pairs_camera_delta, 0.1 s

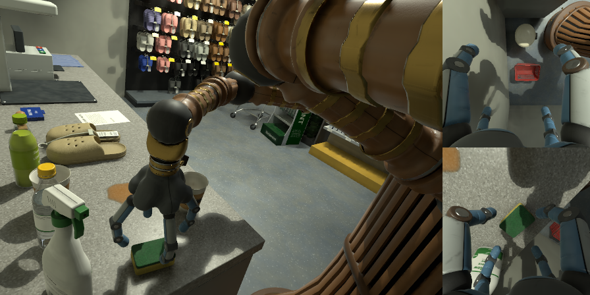R -152 197 595, -21 86 46, 47 50 -73, 117, tips 0 -69 179, 68 0 179, 0 68 179, -68 0 179. L 82 265 120, -22 87 45, 11 -44 89, 195, tips 0 110 179, 110 0 179, 0 -110 179, -110 0 179. Camera 1475, 22 -87 -45

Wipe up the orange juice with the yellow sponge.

R: position x=-1 y=+5 z=+1 rotation rx=-0.3 ry=-0.3 rz=+0.0 grip=+1 thumb thumb_x=+0 thumb_y=+0 thumb_z=+0 index index_x=+0 index_y=+0 index_z=+0 middle middle_x=+0 middle_y=+0 middle_z=+0 ring ring_x=+0 ring_y=+0 ring_z=+0 | L: position x=+0 y=+0 z=+0
